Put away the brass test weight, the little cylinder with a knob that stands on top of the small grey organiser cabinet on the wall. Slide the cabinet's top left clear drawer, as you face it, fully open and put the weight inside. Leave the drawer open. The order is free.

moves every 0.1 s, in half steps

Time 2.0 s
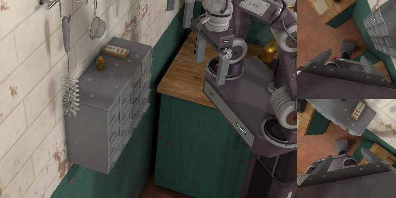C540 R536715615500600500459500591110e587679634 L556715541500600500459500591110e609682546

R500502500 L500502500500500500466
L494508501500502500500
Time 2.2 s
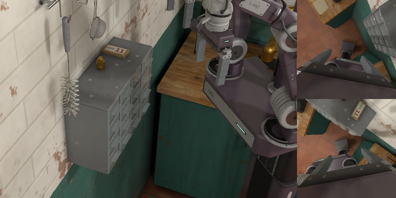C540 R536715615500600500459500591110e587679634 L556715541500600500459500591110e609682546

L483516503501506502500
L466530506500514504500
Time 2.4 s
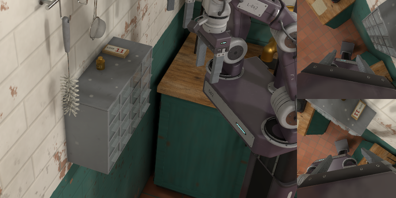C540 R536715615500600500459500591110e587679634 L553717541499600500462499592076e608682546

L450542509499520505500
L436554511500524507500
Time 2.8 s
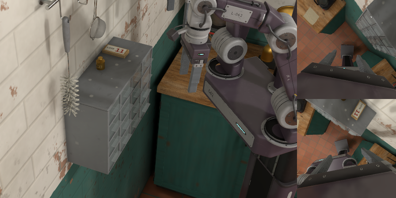C540 R536715615500600500459500591110e587679634 L539729544494600501479498598076e603683547

L422564514499530510500
L422566514499530510500
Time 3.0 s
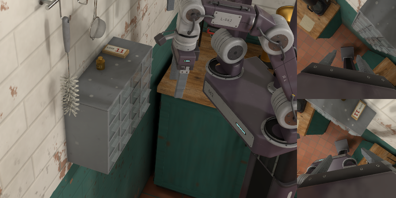C540 R536715615500600500459500591110e587679634 L531736545492600501490498599076e599685547

L422566514499530510500
L420564515501530509500
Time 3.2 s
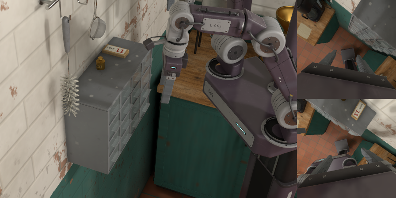C540 R536715615500600500459500591110e587679634 L523742547489599502501498600076e594687547

L419564514501530509500
L419564514500530512500
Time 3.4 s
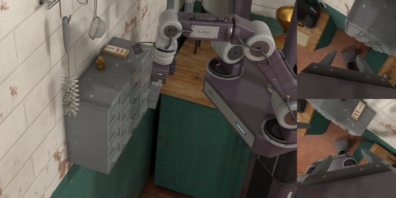C540 R536715615500600500459500591110e587679634 L514749548487599504512498599076e587691547

L422564514500530512500
L428560516499528510500
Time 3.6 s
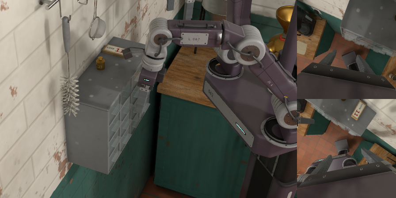C540 R536715615500600500459500591110e587679634 L506756550484599505523499597076e582695547

L436554513501524509500
L447542509501518509500
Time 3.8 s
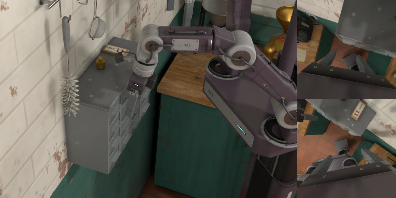C540 R536715615500600500459500591110e587679634 L500761551483598507531499595076e576700548

L464530506501514506500
L480518502500508504500
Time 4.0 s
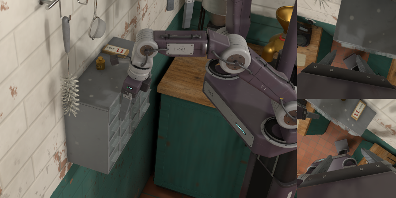C540 R536715615500600500459500591110e587679634 L496764552481598508535499594076e573703547

L493508500
hold
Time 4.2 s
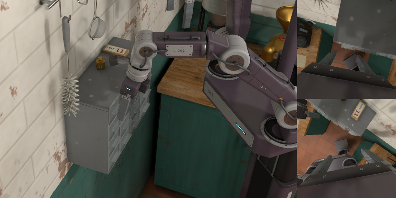C540 R536715615500600500459500591110e587679634 L496764552481598508535500593076e572704547

hold
L500502500
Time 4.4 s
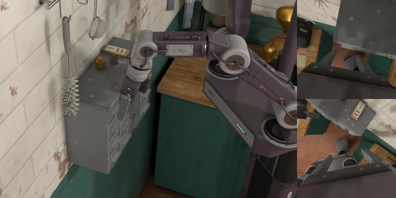C540 R536715615500600500459500591110e587679634 L496764552480598508535500594076e572703547

L495510503
L487518506
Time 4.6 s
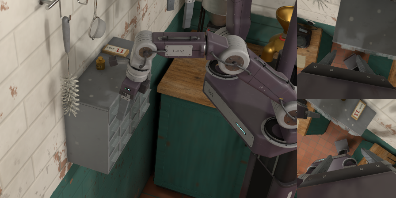C540 R536715615500600500459500591110e587679634 L495765552480598508535500594076e572704548

L481522507
L477524509
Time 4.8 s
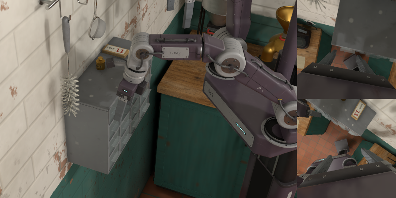C540 R536715615500600500459500591110e587679634 L493768553481598508535500594076e570707548

L479520508
L485514507
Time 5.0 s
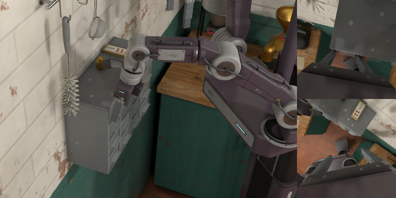C540 R536715615500600500459500591110e587679634 L490770554481598507535500594076e567710548

hold
hold
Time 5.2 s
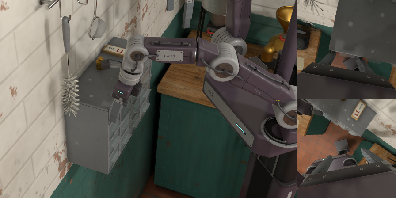C540 R536715615500600500459500591110e587679634 L490770554481598508535500594076e566711549

hold
L500502500500500500475
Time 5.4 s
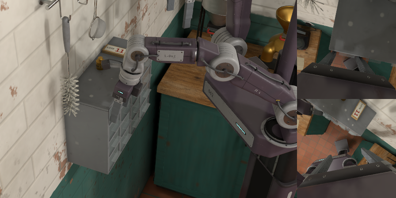C540 R536715615500600500459500591110e587679634 L490770554480598508535500594076e566711549

L500502500
hold
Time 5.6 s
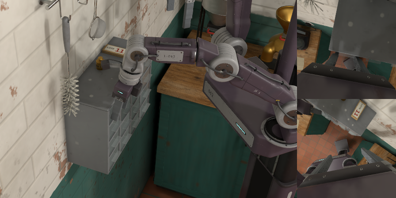C540 R536715615500600500459500591110e587679634 L490770554481598508535500594056e566712549

hold
L503500498
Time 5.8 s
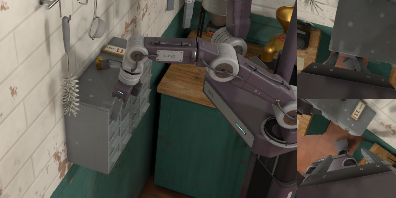C540 R536715615500600500459500591110e587679634 L490770554481598508535500594056e566712549

L513500494500500500494
L526500489
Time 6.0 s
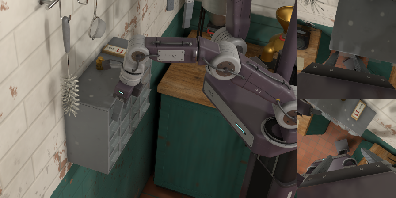C540 R536715615500600500459500591110e587679634 L491770554480598508535500594056e567710548

L545500482
L563500476
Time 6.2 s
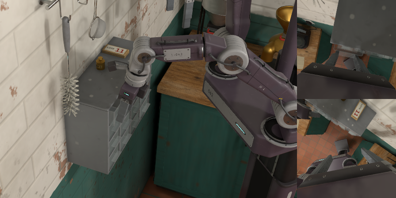C540 R536715615500600500459500591110e587679634 L496770552480598508535500594056e572704548

L574500472
L577500469
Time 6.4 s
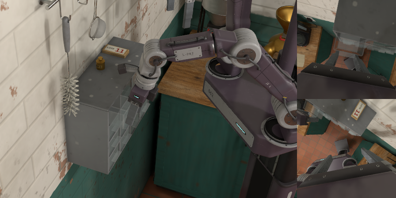C540 R536715615500600500459500591110e587679634 L504770549479598508535500594056e579697547

L574500472
L568500473
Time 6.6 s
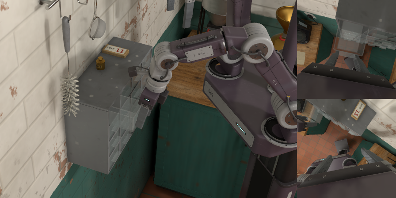C540 R536715615500600500459500591110e587679634 L511770546479598508535500594056e586692546

L553500480
L540500485
